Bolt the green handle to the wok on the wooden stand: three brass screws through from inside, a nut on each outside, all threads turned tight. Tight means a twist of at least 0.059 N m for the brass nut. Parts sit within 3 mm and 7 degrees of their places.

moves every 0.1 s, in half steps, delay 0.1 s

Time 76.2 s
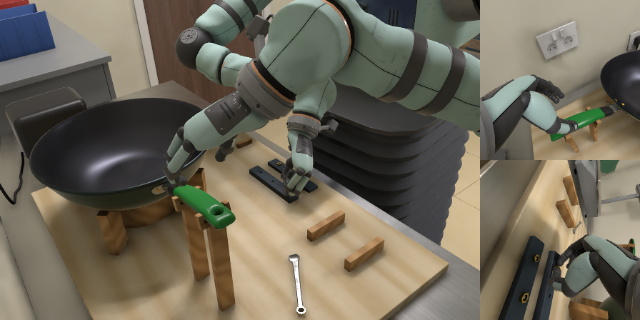C534 R513629414450586496509500400000t515528590i516546591m505536558e472577480 L483570356474589537582500557046t512490605i518431605m503431605e583558355

hold
hold
Rm500501498
hold
R500498503
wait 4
R500496503
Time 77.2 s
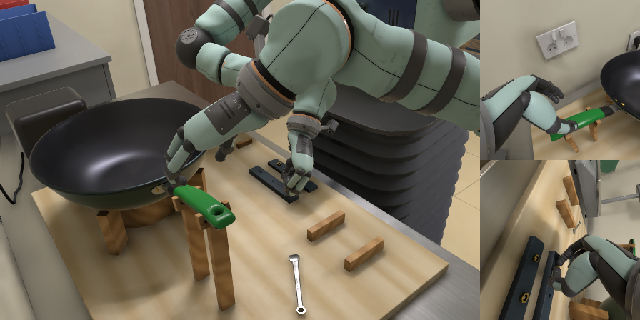C534 R513629414450586496509500400001t515528590i516546591m505537554e472577480 L483570356474589537582500557046t512490605i518431605m503431605e583558355

R500492503
R502490501
R502488501t500501500i500498499m500500501
R500484503m500500502
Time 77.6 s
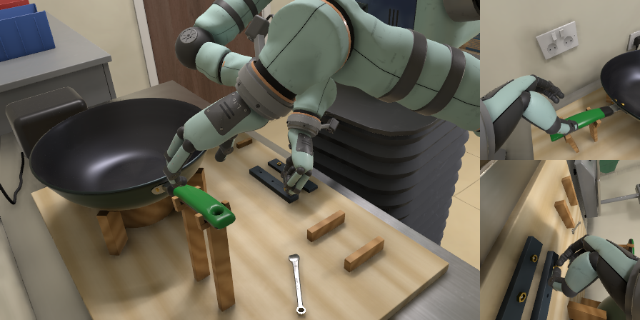C534 R513627413450586496509500400001t515528590i516545591m505537554e472577480 L483570356474589537582500557046t512490605i518431605m503431605e583558355

R499480502498500499500
R493468490495504496500t500502499i500498499m500500502
R484456475490508493500e488476496
R473446457483512489500i500498500e485470496
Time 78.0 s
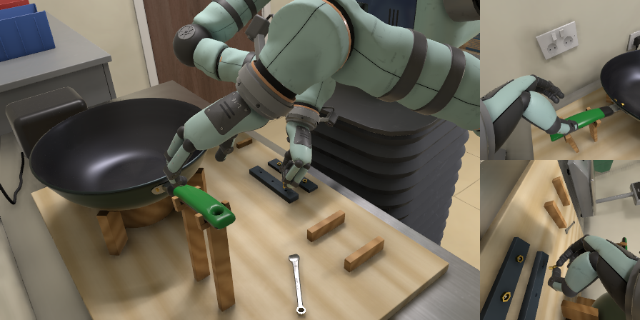C534 R512621411452588494505496400000t515528590i516545591m505537556e471574479 L483570356474589537582500557046t512490605i518431605m503431605e583559355

R465440443475516486500e488474499
R463438439473518487500e491480498
R459438441473520487500t500503500i501497499e494484495
R456434446474520485500e492482497
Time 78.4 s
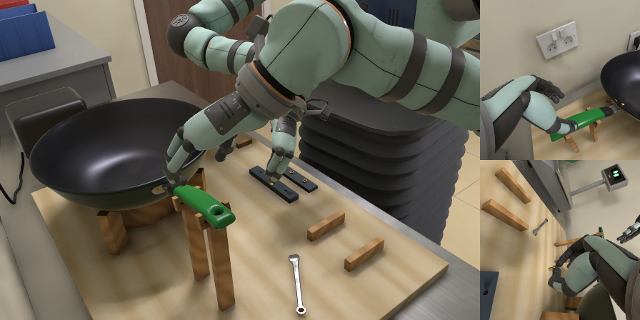C534 R503608397460590483490478403000t515528590i516545592m505537556e469569478 L483570356474589537582500557046t512490605i518431605m503431605e583559355

R450430450475520483500t500504499i501496498e490478500
R442428463479516479500i500497498
R433430479479514474500i500496498
R428436498481512473500i500497498
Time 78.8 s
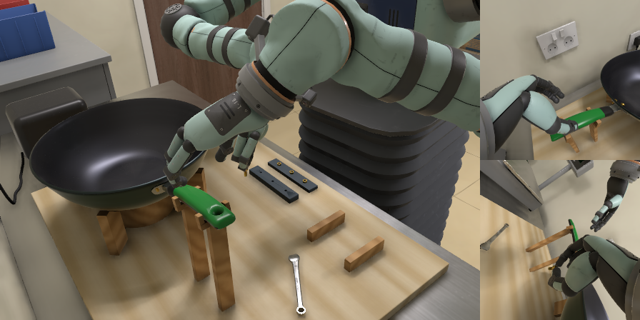C534 R491593387473592473473466410000t515528591i516545592m505537556e465563481 L483570355474589537582500557046t512490605i518431605m503431605e583559355

R427446513482508471500t500503498
R430462522480506470500
R432478526480508470500
R433496525483508469500
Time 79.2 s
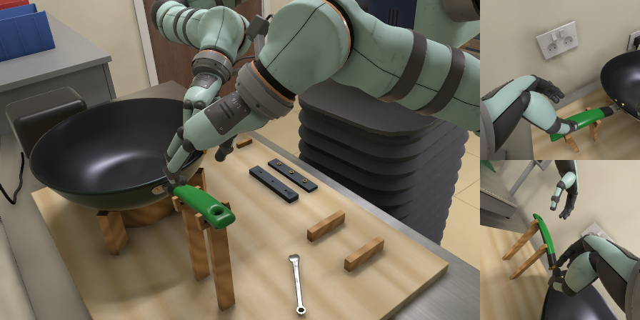C534 R477585390490592462461462416000t515528590i516545592m505537556e460561492 L483570356474589537582500557046t512490605i518431605m503431605e583559354

R437510520483506469500e491510558
R441522515483504469500
R448530508483504472500
R472532497487504480500
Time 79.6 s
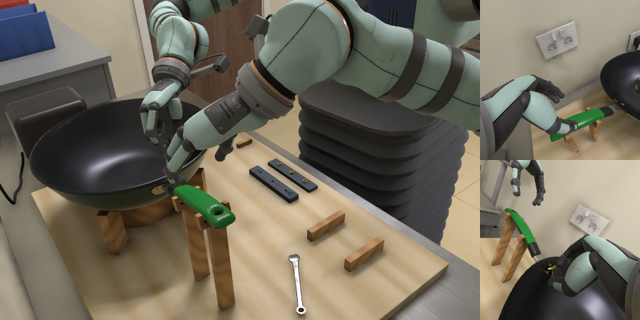C534 R464588393510587451448462423000t515528590i516545592m505537556e458563505 L483570356474589537582500557046t512490605i518431605m503431605e583559355

R497528485491502488500
R512520481
R516510482
R512504491
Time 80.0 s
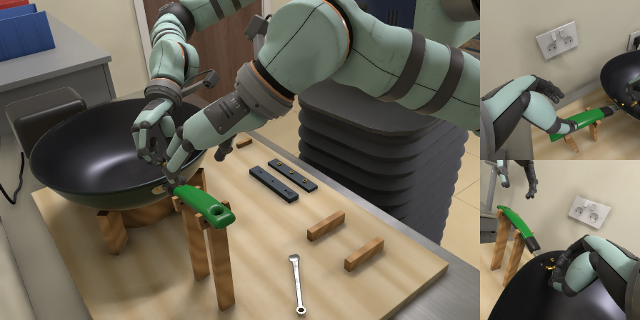C534 R463594390516583447444463426000t515528590i516545592m505537556e460569505 L483570356474589537582500557046t512490605i518431605m503431605e583559354

R506498499
hold
hold
R500498500497502488500
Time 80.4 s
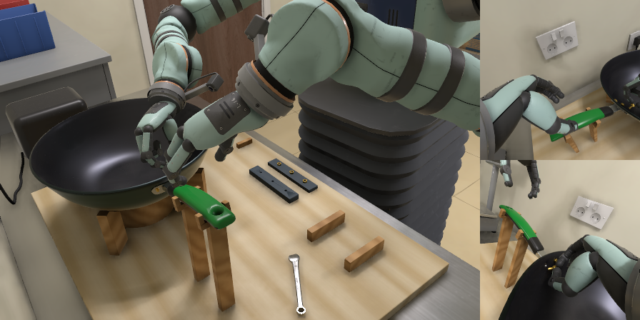C534 R464595389515583447444463426000t515528590i516545592m505537556e460571504 L483570356474589537582500557046t512490605i518431605m503431605e583559354

R498500499492504474500
R498500499490506470500
R498500499490506470500
R501500498491504473500
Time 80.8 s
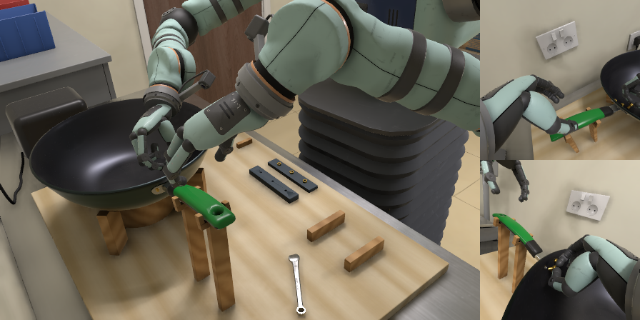C534 R464595388530575441434471430000t515528590i516545592m505537556e461573505 L483570356474589537582500557046t512490605i518431605m503431605e583559355

R502500497493502480500
R505502496497502488500
R507502498
R507500498
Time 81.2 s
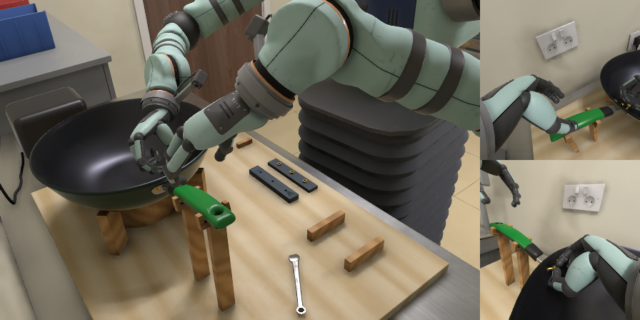C534 R465596387537569438430476432000t515528590i516545592m505537556e462575504 L483570356474589537582500557046t512490605i518431605m503431605e583559355

R505500496
R505502496
R505502496
R504500498
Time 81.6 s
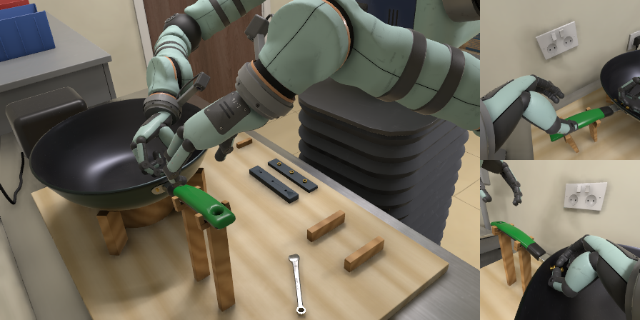C534 R465596386537569438431476432000t514528590i516545592m505537556e463575503 L483570356474589537582500557046t512490605i518431605m503431605e583559354

hold
hold
R502496501t500502499i500499499
Rt499500500i500499500
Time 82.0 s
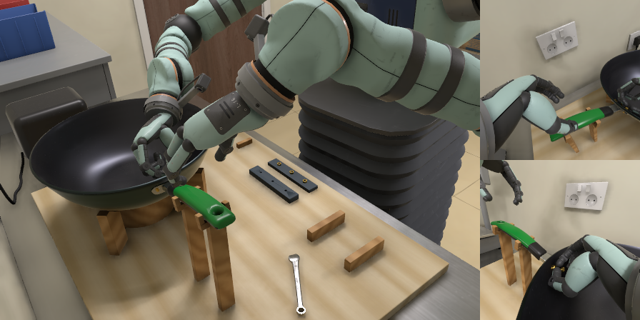C534 R466597386537569438431476432000t514528590i516545592m505537556e463576503 L483570356474589537582500557046t512490605i518431605m503431605e583559355

Rt500499500i500501500
Rt500498500i500502500
Rt501497500i500503500
Rt500494501i499509500m500499502
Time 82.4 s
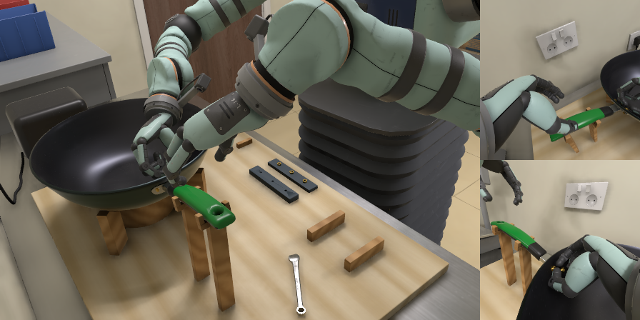C534 R466597385537569438431476432001t514527590i516546592m505537556e463576503 L483570356474589537582500557046t512490605i518431605m503431605e583559355

Rt500496501m500499503
Rt500499500m500500504
Rm500500504
hold
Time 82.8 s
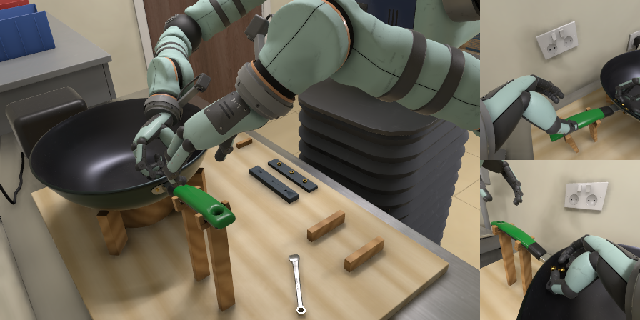C534 R466597385537569438431476432009t514524590i515554592m505537560e463576503 L483570356474589537582500557046t512490605i518431605m503431605e583559355

R499496504
R497492508m500500501
R494490511501504496500
R494490511505508486500
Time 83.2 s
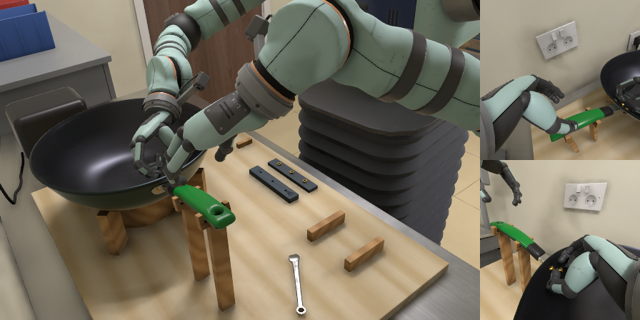C534 R465596386537569438430477432008t515525590i515554592m505536562e463575503 L483570356474589537582500557046t512490605i518431605m503431605e583559354

R496490512507512478500
R494490511508514473500e493484500
R496492509509514472500
R496490509511514473500
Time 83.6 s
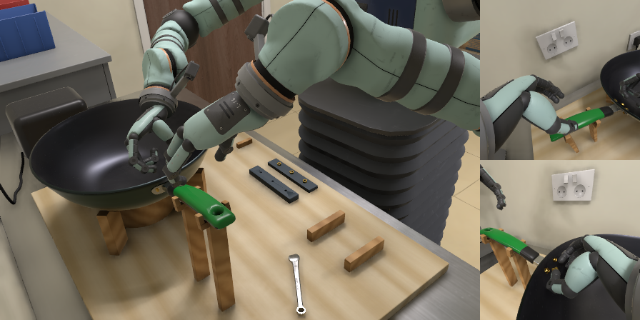C534 R463594389544565438420496440008t514524590i515554592m505536562e461573504 L483570356474589537582500557046t512490605i518431605m503431605e583558355

R496490509509516472500
R497490510509516472500
R496492512509514472500
R496492512511514473500
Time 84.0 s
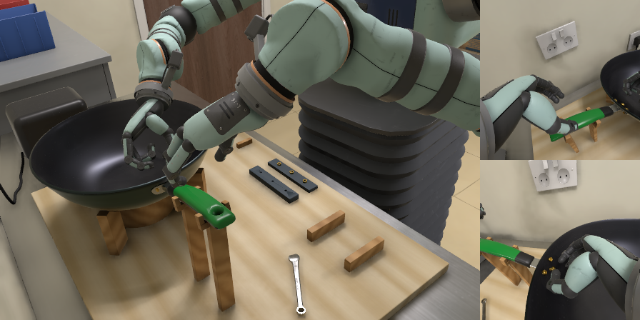C534 R462593391550559437416519450008t514524590i515554592m505536562e460570505 L483570356474589537582500557046t512490605i518431605m503431605e583559355

R496490509511516473500
R496490509509516472500
R494490511509514472500
R494492511509514472500
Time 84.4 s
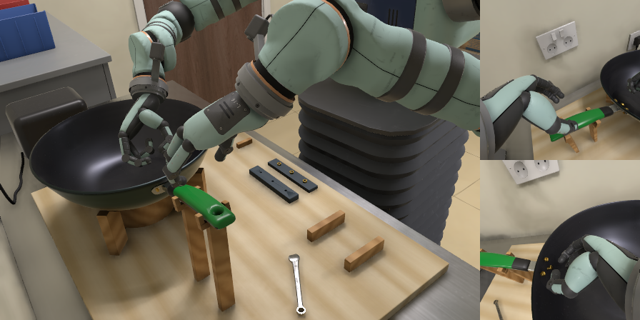C534 R461591392555553435416538461008t514524590i515554592m505536562e460568504 L483570356474589537582500557046t512490605i518431605m503431605e583558355

R497492510509514474500
R498492509508512476500
R500494507505508484500
R500496503502504494500
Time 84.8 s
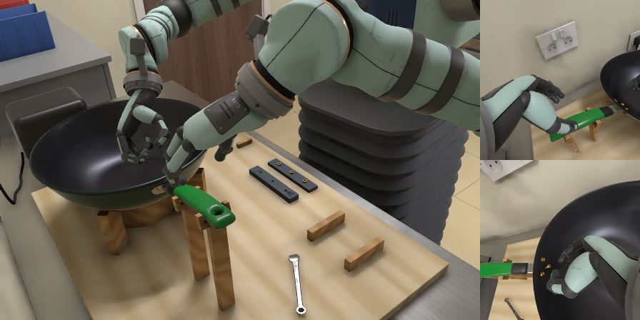C534 R460590394558546433422556471008t514524590i515554592m505536562e459566504 L483570356474589537582500557046t512490605i518431605m503431605e583558355

R502496501
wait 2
Rt500499501i500501501
Rt500494507i499508508m499501509
Rt500482513i500521513m499511528
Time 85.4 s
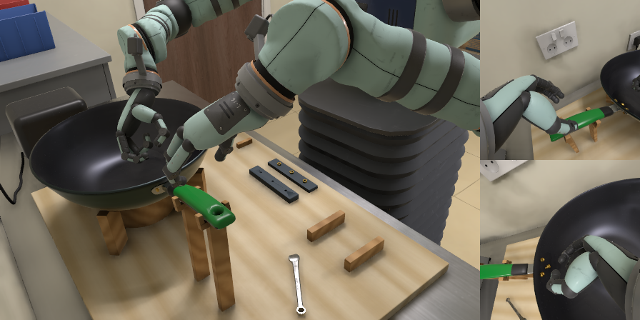C534 R460590394558546432422557473011t514523592i514557594m505536564e458566504 L483570356474589537582500557046t512490605i518431605m503431605e583558355

Rt500472513i502529511m498535540
Rt499472506i503524504m499546533
Ri502511500m499539516
Rt498491498i502505499m500525503
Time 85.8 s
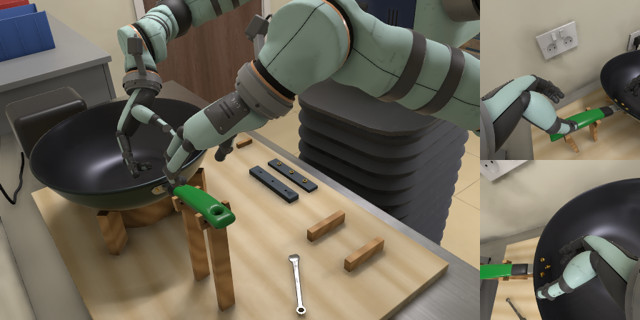C534 R460590394558546432422557473071t514496605i516586605m503572605e458566504 L483570356474589537582500557046t512490605i518431605m503431605e583558355

Rt499496499m500512500
hold
hold
Lt500501500i499498500m500502499
Lt500506501i498492501m500513494
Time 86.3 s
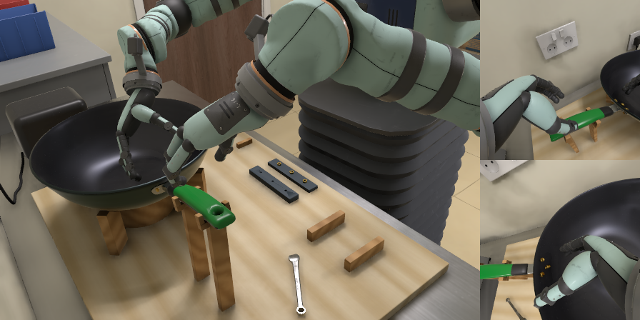C534 R460590394558546432422557473080t513490603i518589604m503589606e458566504 L483570356474589537582500557046t512490605i518431605m503431605e583558355

Lt500514500i496485500m501525481
Lt500518499i496483498m501528468
Lt501515498i497488497m501519467
Lt500509498m501508476
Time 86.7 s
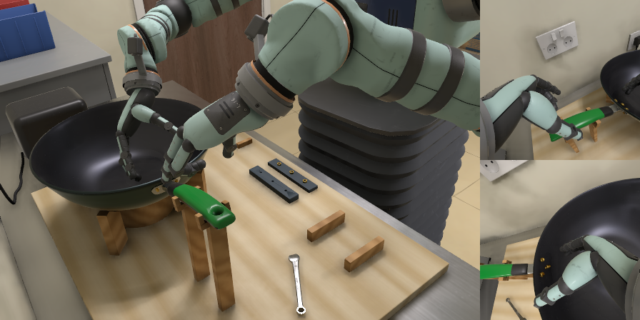C534 R460590394558546432422557473080t513490603i518589604m503589606e458566504 L483570356474589537582500557055t512505605i514415605m504459581e583558355

Li499497499m501503491
Lm500501495
hold
hold
hold
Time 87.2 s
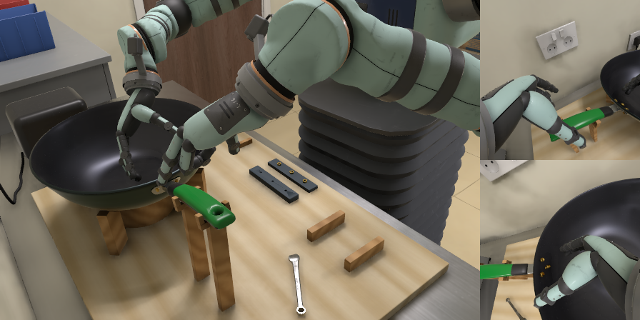C534 R460590394558546432422557473080t513490603i518589604m503589606e458566504 L483570356474589537582500557061t512511603i513411604m505464563e583558355

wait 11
Rt500502501i500498501 L502498504t500498501i500502501
Rt500511501i500491501m500494499 L506506515498508499500t501491500i500511498
Rt500516501i500486501m500489499 L511516529497516500500t501487496i500517491
Ri500488500m500489499 L517526543496526499500t500488494i500515488
Rt500511500i500490500m500488500 L522534557494534498500i500511489
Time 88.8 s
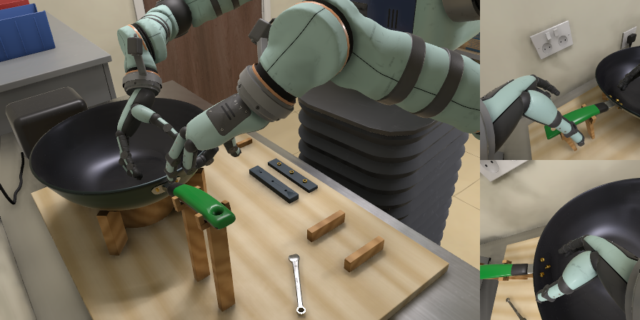C534 R460590394558546432422557473071t513499605i518580606m503584605e458566504 L484572359476590538585501552050t512505603i513423602m505464563e584560355

Rt500512500i500489500m500487501 L524536561496536499500t501498493i501510495
Rt500514500i500488500m500488500 L527538561497536498500i501510498
Rt500513500i500489500m500488500 L525540559497538498500i501510500
Rt500510500i500488500m500488500 L525542559497538498500t499502488i501505500
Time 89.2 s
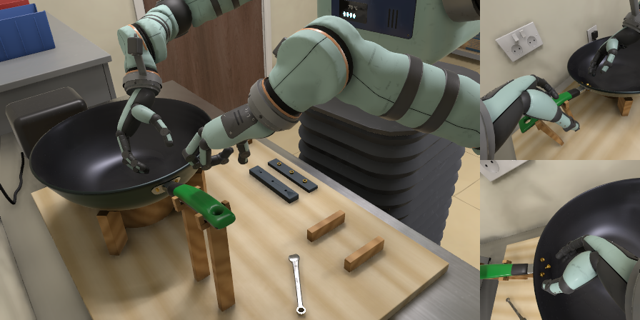C534 R460590394558546432422557473042t513513605i518566606m503569605e458566504 L489581371488591539596501528028t514491604i514437592m505464563e587566356

Rt500509500i500488500m500488500 L526544558497536498500t500494492i501505500
Rt500506500i500494500m500489500 L527544556497536498500t500489495i500504500
Ri500495500m500495500 L527542556497538498500t500490497
Rt500503500m500496500 L529542555497538498500t501491499i500502500
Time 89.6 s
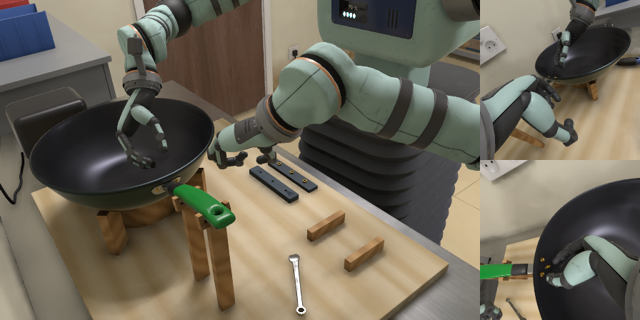C534 R460590394558546432422557473016t513525605i518553606m503553605e458566504 L496593386502593537600500496020t514486591i514444592m505464563e588574358

Rt500503499i500496499m500499499 L531542554498538499500
Rt500502500i500499500m500499500 L534542554500538497500t500500499i501504498m500499499e498534519
Rm500499500 L535542552500536497500t500501500i500501500m500499500e498532519
L534542551500536500500t500497500
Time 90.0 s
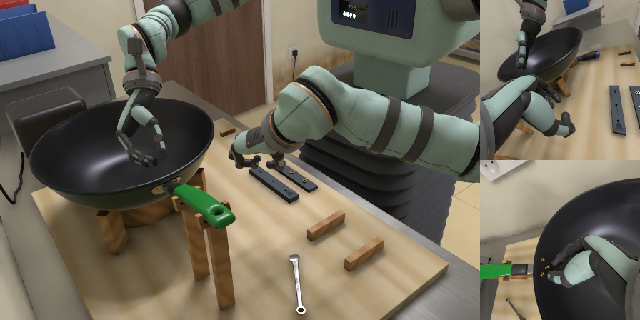C534 R460590394558546432422557473010t513528604i518550605m503551605e458566504 L502602396512593534596498470013t514480591i515446592m505464562e589579361

L535542550500538500500
L538540549500538500500t501495500i500499500
L538540549503536500500t500499499i500502499
R502498501 L539540548503536500500t500498500i500500499
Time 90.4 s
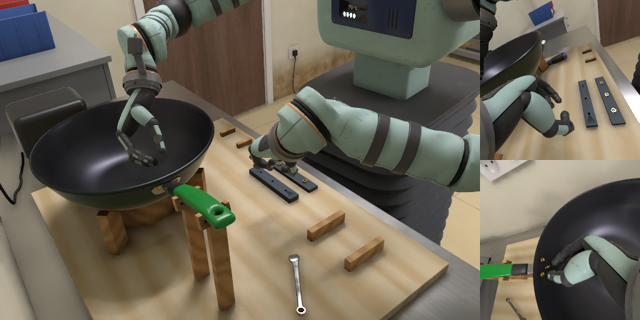C534 R460590394558546432422557473010t513528605i518551606m503551605e458566504 L511613408522593528581499442010t515477591i515446592m505463562e589586365

R500504497 L541540549503536500500t500499500
R499512492 L540538546500536500500i500499500
R497514488 L532530537500530500500
R495516486 L523520525503520500500
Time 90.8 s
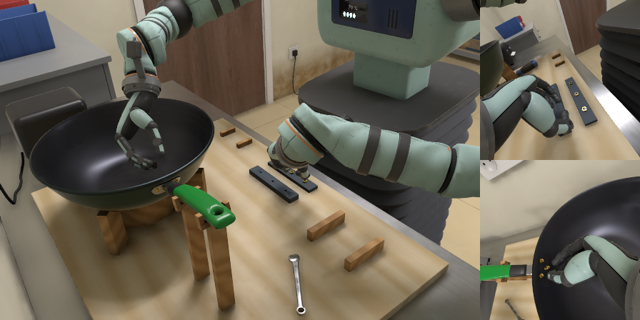C534 R460592393558546432422557473010t513528605i518551606m503551605e459566503 L519621417528593523565499424009t515476590i515446591m505463562e590589368

R497516488 L513510513503510500500
R498516486 L505500504500504500500
R497514488 L502496501
R497514488
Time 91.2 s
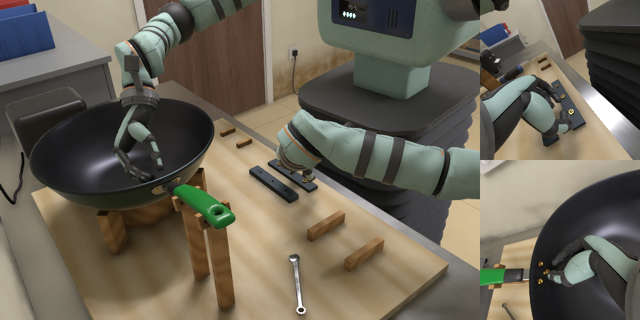C534 R458596390558546433423557472010t513528605i518551606m503551605e460569500 L522624420531593521557500418009t515475590i515446591m505463562e589591370

R500508490
R505502494
R507500498
R507500498
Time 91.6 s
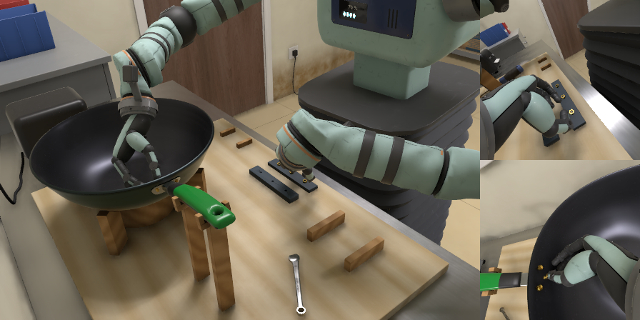C534 R458598387558546432422557472010t513528605i518551606m503551605e461570497 L522624420531593521557500418009t515475590i515446591m505463562e589591370

R508500496
R505500496 L502498501
hold
hold
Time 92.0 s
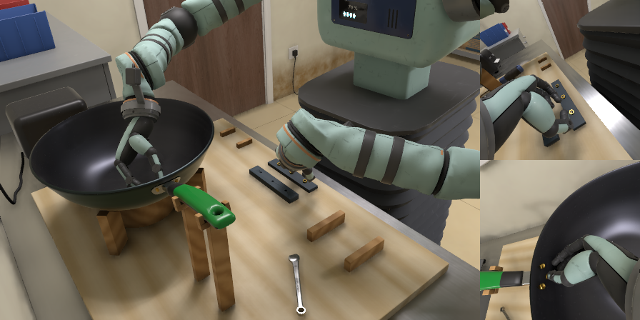C534 R459599386558546432422557472011t513527605i518551606m503551605e462570497 L522624420531593521557500418009t515475590i515446591m505463562e589591370

R501494506
R500490510
R506484512
R513480513
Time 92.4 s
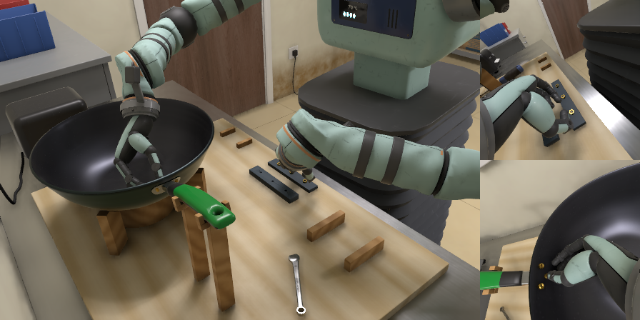C534 R459598387558546432422557473011t513527605i518551606m503551605e461570498 L522624420531593521557500418009t515475590i515446591m505463562e589591370

R516476512
R516476512
R516478509
R514482508
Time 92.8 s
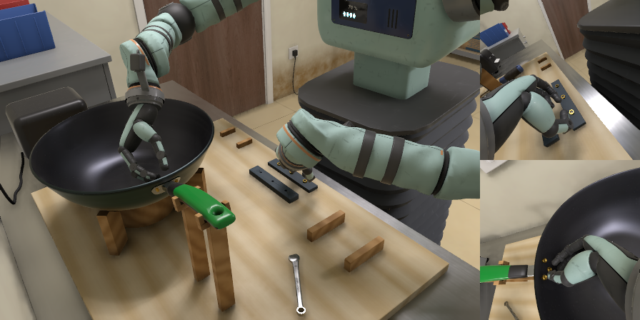C534 R461594390557546432422557473011t513528605i518551606m503551605e460568500 L522624420531593521557500418009t515475590i515446591m505463562e589591370

hold
R503494502
hold
hold
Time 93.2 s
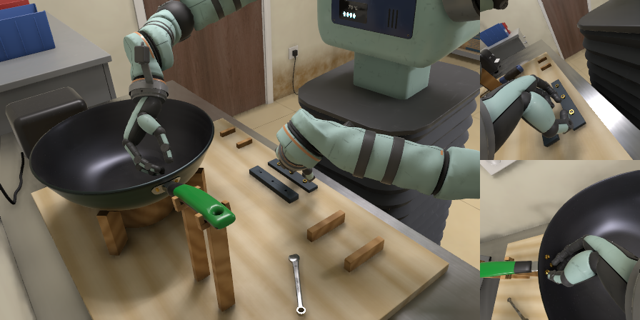C534 R463592391558546432422557473011t513528605i518551606m503551605e460567501 L522624420531593521557500418009t515475590i515446591m505463562e589591370

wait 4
R503496500
hold
hold
hold
R508502496 L506512505e506514512
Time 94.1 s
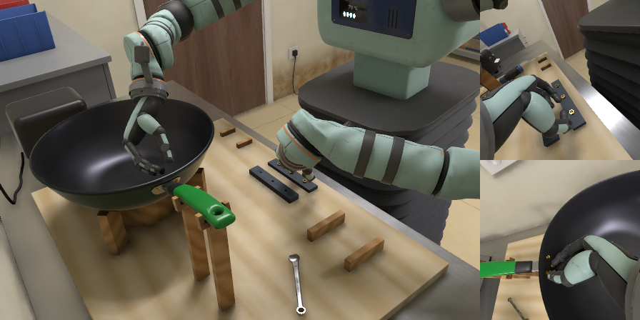C534 R463592390558546432422557473011t513528605i518551606m503551605e460567501 L522624420531593521557500418009t515475590i515446591m505463562e589591370

R512506491 L511526509
R512506491 L511526509
R509504492503502500500 L508518503
R508502493 L504510501
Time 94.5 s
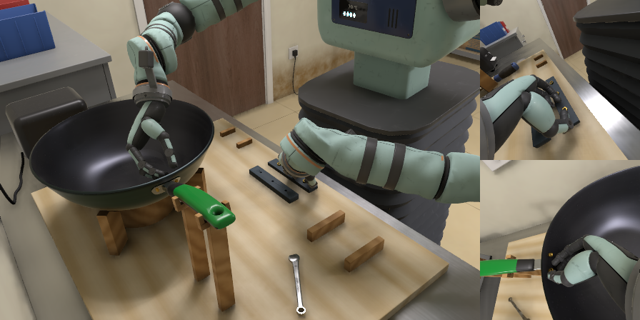C534 R465594388558546432422557473011t513528605i518551606m503551605e460568499 L524629422531593521557500418009t515475590i515446591m505463562e591594372

R505500496500500500500
R504498498 L502500501
R504498498
hold
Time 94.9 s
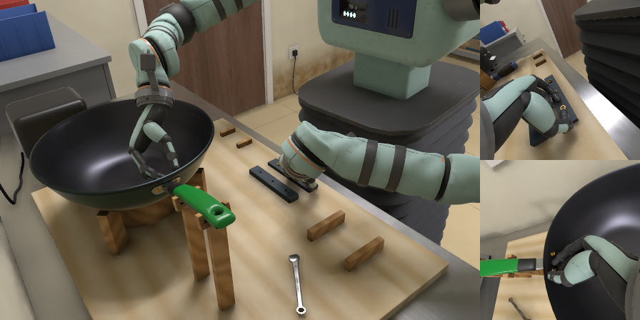C534 R465594387557546432422557474011t513528605i518551606m503551605e461568498 L524630422531593521557500418009t515476590i515446591m505463562e591595373

hold
Rt500503500i500497500m500498500
Rt500506500i500494500m500495500 Li499500501
Ri500493500 Lt499500501
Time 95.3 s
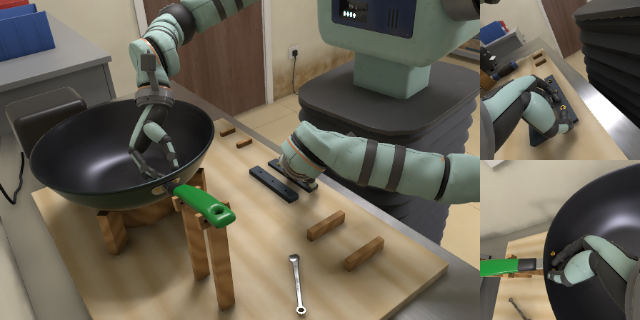C534 R465594387557546432422557474008t513529605i518550606m503550605e461568497 L524630422531593521557500418009t515476590i515446591m505463562e591595373

Rt500506500i500493499m500495500
Rt500505500i500495499m500495500
Rt500504498i500496498m500499499
Rt500505497i500497498
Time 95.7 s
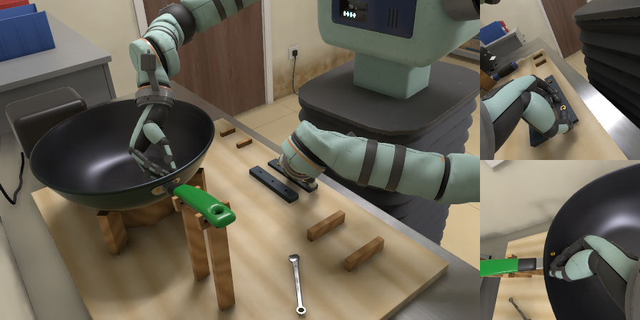C534 R465594387557546432422557473000t513534605i518543605m503545606e461568497 L524630422531593521557500418009t515476590i515446592m505463562e591595373

hold
Rt500506498i500496499m500497499 Li499499501
Rt501505499m500497500
hold
